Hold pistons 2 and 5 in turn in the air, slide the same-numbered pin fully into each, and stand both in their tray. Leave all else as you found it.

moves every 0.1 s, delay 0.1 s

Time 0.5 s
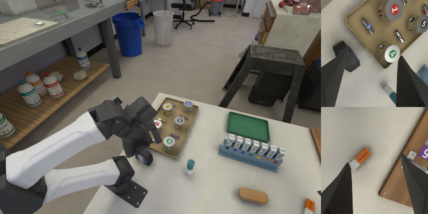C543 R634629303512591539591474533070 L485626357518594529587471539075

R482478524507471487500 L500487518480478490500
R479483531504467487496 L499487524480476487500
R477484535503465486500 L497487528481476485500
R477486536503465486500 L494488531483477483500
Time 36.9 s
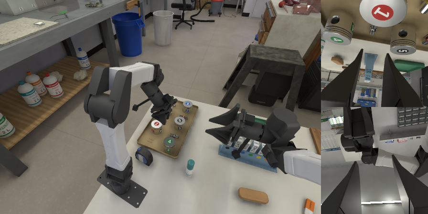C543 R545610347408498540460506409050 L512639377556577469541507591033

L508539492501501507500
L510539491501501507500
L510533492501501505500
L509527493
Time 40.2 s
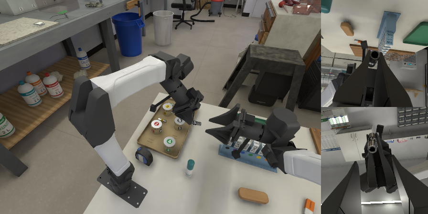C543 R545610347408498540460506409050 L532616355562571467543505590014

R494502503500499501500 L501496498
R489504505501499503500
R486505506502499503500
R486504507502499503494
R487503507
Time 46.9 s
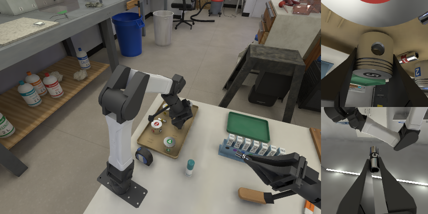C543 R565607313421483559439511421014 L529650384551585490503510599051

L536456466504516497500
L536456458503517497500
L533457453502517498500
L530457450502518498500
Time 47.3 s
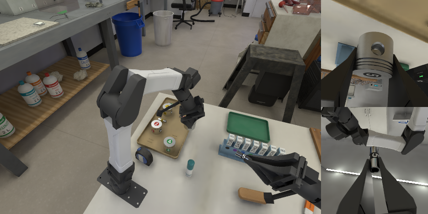C543 R565607313421483559439511421014 L540637372550585483521508597051

L526457446502518497500
L521458444502517497500
L515460444502516497500
L510463446501516498500
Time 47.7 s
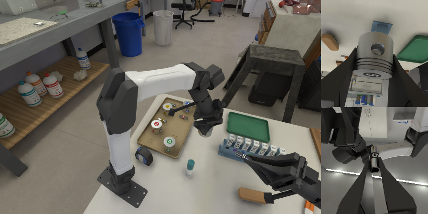C543 R565607313421483559439511421014 L549622349546584471546506589051

L504468454501514498500
L502473463501511498500
L500478471501508498500
L500481477501505498500
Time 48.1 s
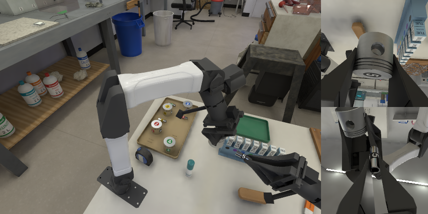C543 R565607313421483559439511421014 L550614335541584464559505581051

L500484483501504497500
L500486487501503497500
L500488491501503498500
L500490493
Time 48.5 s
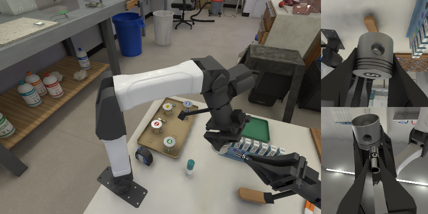C543 R565607313421483559439511421014 L549610329540584463563504577051

L500492495500501498500
L501495498
hold
hold
R496498504501501500509
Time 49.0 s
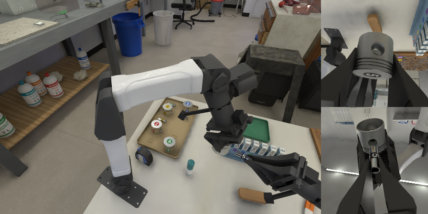C543 R565607313421483559439511421014 L549609328539584462564504577051

R492497508
R491496509
R491496508
R492496507
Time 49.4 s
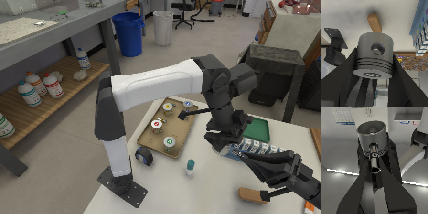C543 R562607316421483559439511422015 L549609328539584462564504577051

R493497507
R496497505
hold
R499498502
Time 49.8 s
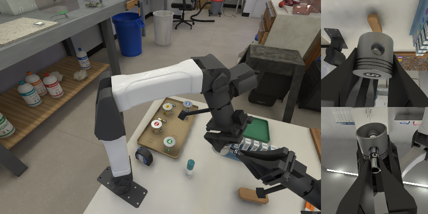C543 R560606317421482559439511422015 L549609328539584462564504577051

hold
hold
R500499502502499501500
R499500502502498501500
R496500502503500502500
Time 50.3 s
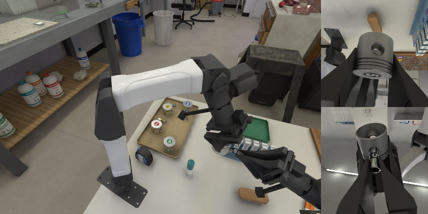C543 R560607318421481558440511421015 L549609328539584463564504577051

R495500501502502502500
R497500503501501501500 L503495498
R498499504500498500500
R496500504500499500500
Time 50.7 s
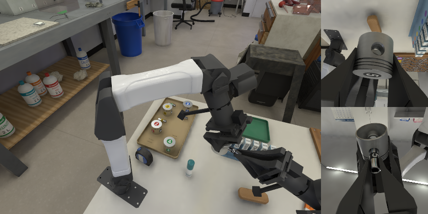C543 R559607319421480558439511421015 L548609328538585463564504577051

R494500503501501501500
R494499503502501501500
R495498503501499500500
hold
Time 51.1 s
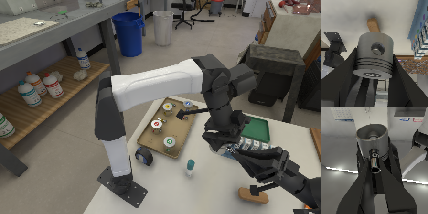C543 R558608319421479558439511422015 L547610328537586464563505577051

R497497502
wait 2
R499496502
R500496503502499500500
R499496503502500501500
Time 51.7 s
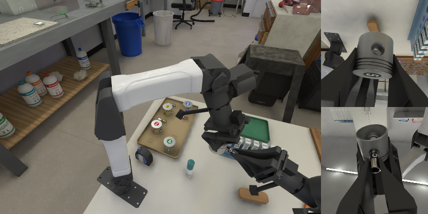C543 R557608319421479558440511421015 L547610329537586464563505577051

R497497502503501502500
R497496502502500501500
R498496503501498500500
R498496503501499500500
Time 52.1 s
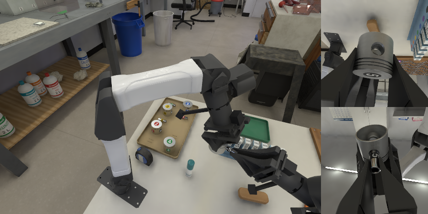C543 R557608320421478557440511421015 L547610329537586464563505578051

R496497502
R496497502502501501500
hold
hold
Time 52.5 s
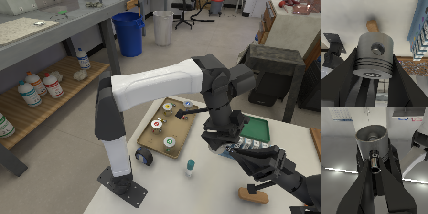C543 R556608320421478558439510421015 L547610329537586464563506578051

hold
R502494501500502498490
R505491501499503496510
R505492500499503496500
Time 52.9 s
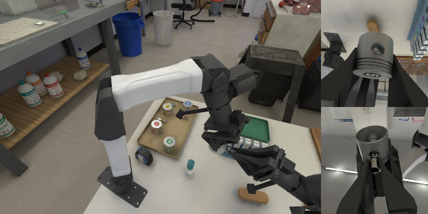C543 R557607320422481559439510422023 L547610329537586464563505577051

hold
R502497501
R502497501
R507497496
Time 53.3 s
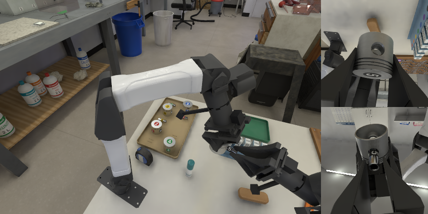C543 R557606320422482560438511422025 L548610328537585464563505577051

R511498492502500501500
R513500489
R511502489
R508501491
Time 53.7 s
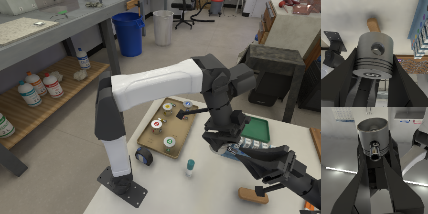C543 R562606317422481560438512423025 L548609328537585464563505577051

R505501494
R503501496
hold
hold
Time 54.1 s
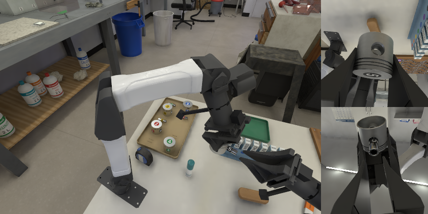C543 R563606315422481560438512423025 L548609328537585464563505577051

R500500499501499500475
hold
hold
hold
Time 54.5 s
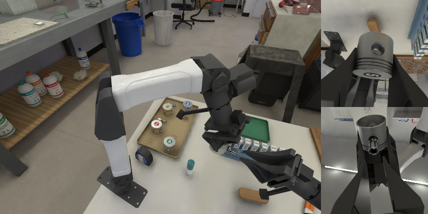C543 R563606315422480559438513422025 L548609328537585464563505577051

R500501499499500501500
hold
hold
hold
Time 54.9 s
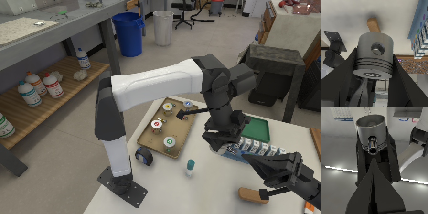C543 R563606315422480559438512422000 L548609328537585464563505577051

R500501501
R495501505
R491501509
R488499511
R488498511
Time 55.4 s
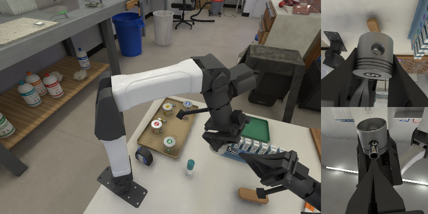C543 R560606318422480559438512422000 L548609328537585464563505577051

R490499509
R492500507
hold
hold
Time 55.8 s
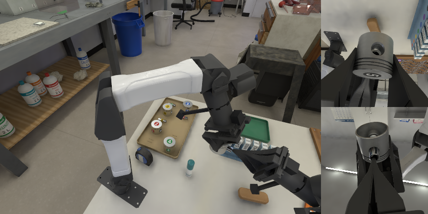C543 R557606320422480559438512422000 L548609328537585464563505577051

hold
R496501504
R492502506501500501500
R491502507
R492501506
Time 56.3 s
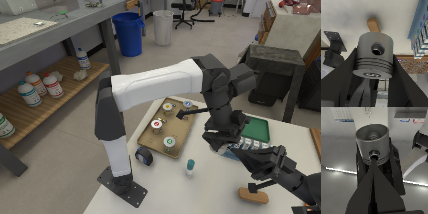C543 R555607321422479559438512422000 L548609328537585464563505577051

R495500504
hold
hold
hold
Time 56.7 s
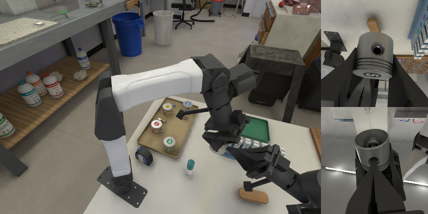C543 R554607322422479559438512422000 L548609328537585464563505577051

R509499495
R518498489 L508495498
R520499485 L509501509499498496500
R517500486 L509511523499494497500
R511501489 L507521539499489498500
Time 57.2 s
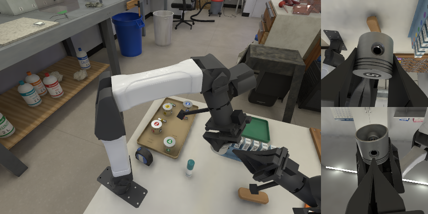C543 R560607319422479559438512422000 L549610330539585464562505578051

R508501492 L504529550499485499500
R504500495 L500533555499483499500
L495535557499483499500
L488535556499483499500
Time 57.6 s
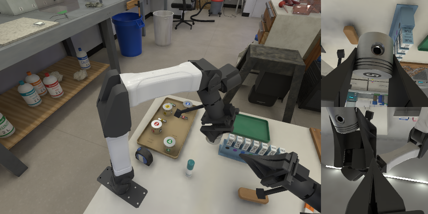C543 R562607316422479559438512422000 L549622349544585472545506589051

L483535555499483499500
L478536553499484498500
L474536552499484498500
L470535547499484499500
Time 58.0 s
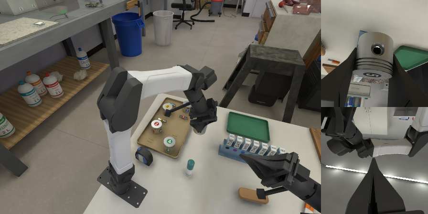C543 R562607316422479559438512422000 L540638372549585483520508598051

L470531541499486499500
L476524531500490498500
L482517522500493498500
L488512515501495498500
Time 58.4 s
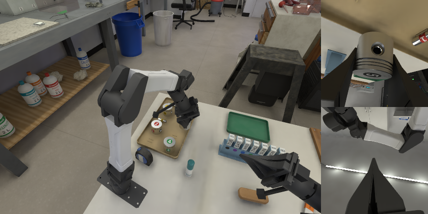C543 R562607316422479559438512422000 L531648383550586489505509599051

L492511511501496498500
L496512508
L498513506500499498500
L500511504
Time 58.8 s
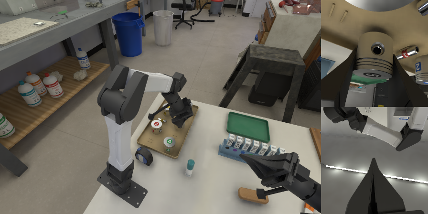C543 R562607316422479559438512422000 L527653386551586492500509600051

L501508503
hold
L501503501
hold
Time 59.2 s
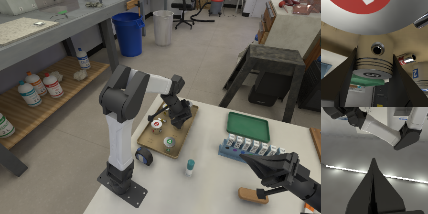C543 R562607316422479559438512422000 L527655387552585493500509600051

hold
L501503500500500499524
hold
hold
L500502500
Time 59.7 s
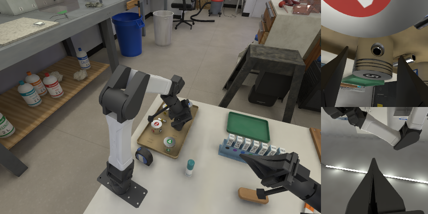C543 R562607316422479559438512422000 L527656387552585493500508600075

R500500498500499499540 L498495500
R500500498500499499540 L493483500500500499500
R500500499500500500540 L490467501
R500500500500500500540 L488452503
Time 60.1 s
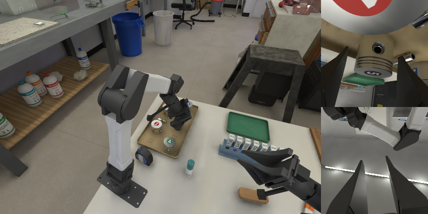C543 R562607316421479558439512422051 L525651387552585492500509600075

R501500500500500500524 L490444504
R500500500500500500500 L493443502
L496451499
L497464497500500499500
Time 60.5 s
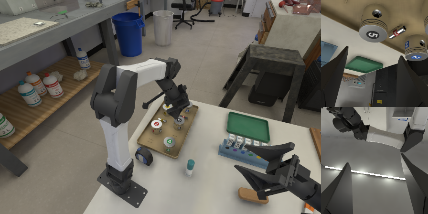C543 R562607316421479558439512422075 L522630388552585493500508600075

L497475497
L497483498
L498488499
hold
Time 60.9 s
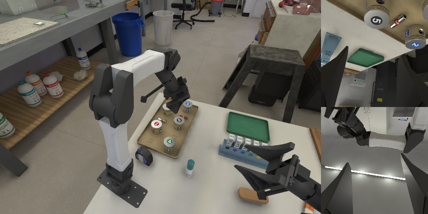C543 R562607316421479558439512422075 L521625387553585493500509600075

L500495500
hold
hold
hold
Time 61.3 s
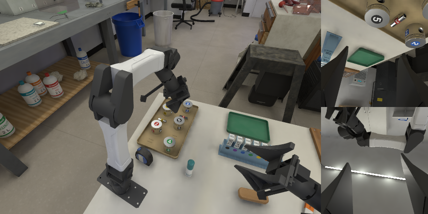C543 R562607316421479558439512422075 L521625387552585493500509600075

hold
hold
hold
hold
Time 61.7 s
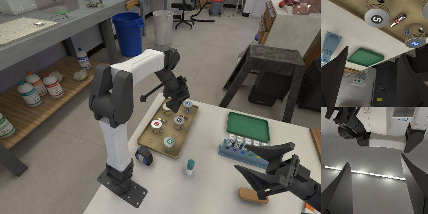C543 R562607316421479558439512422075 L521625387552585493500509600075

hold
hold
hold
hold
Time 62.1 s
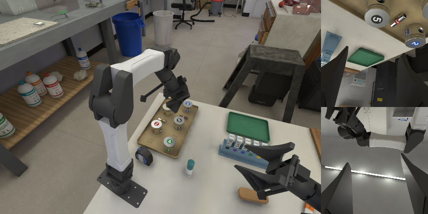C543 R562607316421479558439512422075 L521625387552585493500509600075

done
